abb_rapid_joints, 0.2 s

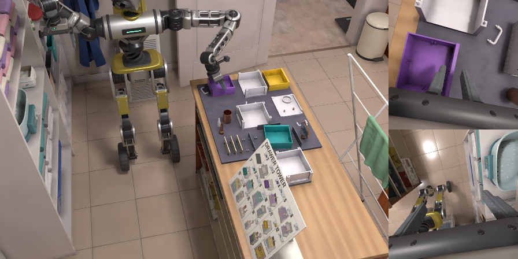R joints 2 137 25 93 -39 106 -159, 322 -336 457, 0 0 -100, 0 -100 0, 110. L joints 78 85 -94 128 62 -96 136, 310 423 87, -1 42 -91, 100 2 0, 30. Torso joints 457. Base. Camera 1946 -61 1547, -67 13 -73, 20 98 -1
T_ROB_R: MoveAbsJ [1.5,136.8,24.5,93.0,-39.4,105.7,-159.5], vmax, fine, tool0;
T_ROB_R: g_MoveTo 110.0;
T_ROB_L: MoveAbsJ [77.8,84.8,-93.9,127.6,61.8,-95.9,136.0], vmax, fine, tool0;
T_ROB_L: g_MoveTo 29.7;
Set_torso [456.6];
Set_base [0.0,0.0,0.0];

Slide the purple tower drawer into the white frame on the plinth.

T_ROB_L: MoveAbsJ [75.1,83.7,-95.4,126.3,59.2,-92.9,137.5], vmax, fine, tool0;
